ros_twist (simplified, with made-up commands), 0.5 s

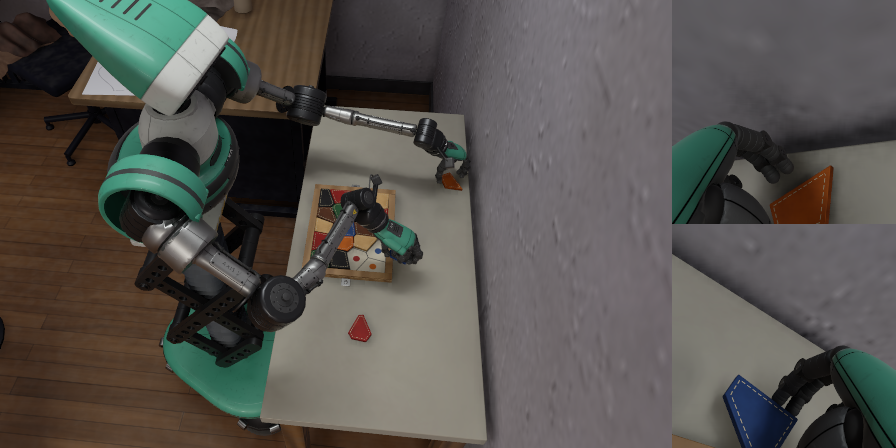R 514 -35 67, 6 -5 -100, 98 -20 6, 43, tips 15 15 124, 23 73 125, 7 72 125, -10 41 58, -21 41 52. L 660 289 32, 1 -1 -100, -87 -49 0, 56, tips 15 -11 124, 24 -82 126, 7 -83 125, -10 -40 66, -22 -39 60. Base. Camera 422 -808 1196, -6 60 -79, 100 9 0

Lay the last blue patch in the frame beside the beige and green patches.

right_twist: {linear: {x: -0.094, y: 0.046, z: -0.029}, angular: {x: -0.06, y: -0.06, z: 0.35}}
right_gripper: {position: 0.029}
right_thumb: {thumb_x: 0.000, thumb_y: 0.000, thumb_z: 0.000}
right_index: {index_x: 0.000, index_y: 0.000, index_z: 0.000}
right_middle: {middle_x: 0.000, middle_y: 0.000, middle_z: 0.000}
right_ring: {ring_x: 0.000, ring_y: 0.000, ring_z: 0.000}
right_little: {little_x: 0.000, little_y: 0.000, little_z: 0.000}
left_twist: {linear: {x: 0.000, y: 0.000, z: 0.000}, angular: {x: 0.00, y: 0.00, z: 0.00}}
left_gripper: {position: 0.057}
left_thumb: {thumb_x: 0.000, thumb_y: 0.000, thumb_z: 0.000}
left_index: {index_x: 0.000, index_y: 0.000, index_z: 0.000}
left_middle: {middle_x: 0.000, middle_y: 0.000, middle_z: 0.000}
left_ring: {ring_x: 0.000, ring_y: 0.000, ring_z: 0.000}
left_little: {little_x: 0.000, little_y: 0.000, little_z: 0.000}
cmd_vel: {linear: {x: 0.000, y: 0.000}, angular: {z: 0.000}}
